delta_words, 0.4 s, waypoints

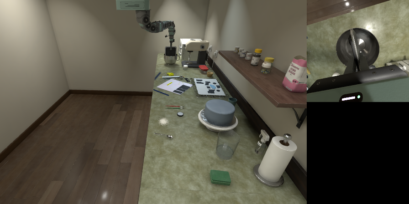R 257 589 2565, 0 100 -6, 6 6 100, 14. Base. Camera 1727, 0 50 87, 100 0 0

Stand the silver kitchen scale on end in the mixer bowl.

R down 5 near 1 tipaway 0 close 14 B500500500
